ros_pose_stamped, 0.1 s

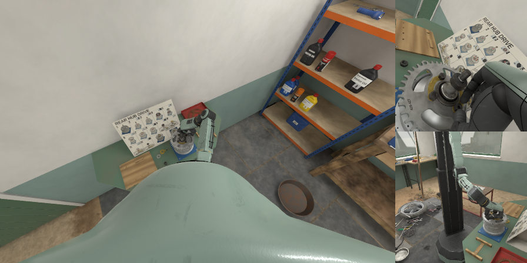R 609 48 142, 3 8 -100, 23 97 8, 5, tips 22 39 129, 24 74 130, 8 52 88, -13 49 79. Base. Head -3 58. Camera 100 -4 992, 53 -3 -85, -5 -100 0
pose: {position: {x: 0.6093, y: 0.0478, z: 0.1416}, orientation: {x: 0.115, y: 0.993, z: 0.040, w: 0.008}}
gripper: {position: 0.0049}
thumb: {thumb_x: 0.0224, thumb_y: 0.0392, thumb_z: 0.1287}
index: {index_x: 0.0237, index_y: 0.0742, index_z: 0.1304}
middle: {middle_x: 0.0081, middle_y: 0.0523, middle_z: 0.0885}
ring: {ring_x: -0.0135, ring_y: 0.0487, ring_z: 0.0790}
base: {forward: 0.0000, left: 0.0000, turn_left: 0.000}
head: {pan: -0.055, tilt: 1.013}

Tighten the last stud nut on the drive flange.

pose: {position: {x: 0.6079, y: 0.0478, z: 0.1411}, orientation: {x: 0.100, y: 0.994, z: 0.038, w: 0.004}}
gripper: {position: 0.0046}
thumb: {thumb_x: 0.0231, thumb_y: 0.0386, thumb_z: 0.1287}
index: {index_x: 0.0234, index_y: 0.0740, index_z: 0.1303}
middle: {middle_x: 0.0078, middle_y: 0.0522, middle_z: 0.0891}
ring: {ring_x: -0.0135, ring_y: 0.0480, ring_z: 0.0787}
